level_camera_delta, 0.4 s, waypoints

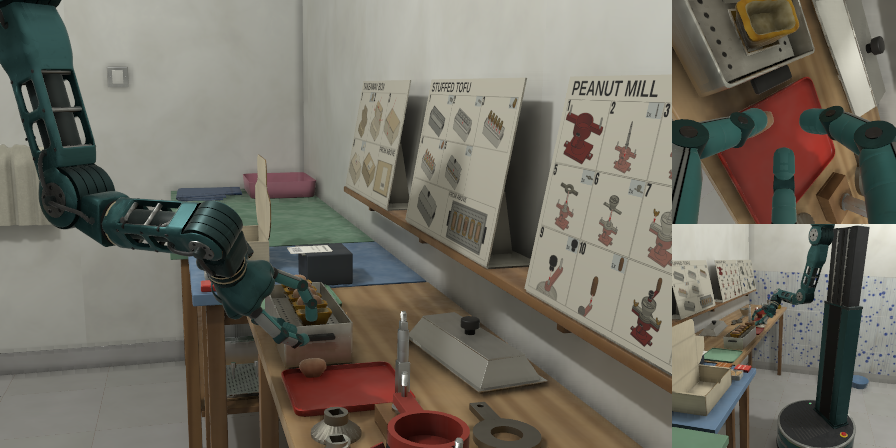R -58 371 1086, 68 65 33, 67 -37 -64, 31, tips 0 -24 153, 20 12 153, -21 12 153. Base. Camera 1259, 0 19 98, 100 0 0

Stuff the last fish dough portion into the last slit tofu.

R499519494499499501501i500500500m500500500 B500500500
